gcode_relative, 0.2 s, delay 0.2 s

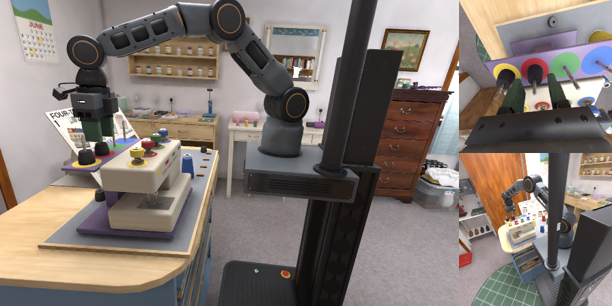R 553 231 249, 0 0 -100, 6 -100 0, 42. Base. Camera 179 744 406, 8 -94 -33, -99 -10 5

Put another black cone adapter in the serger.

G91 G1 X-6.5 Y-28.1 Z9.8 A0.0 B0.0 C-0.7 S48.3
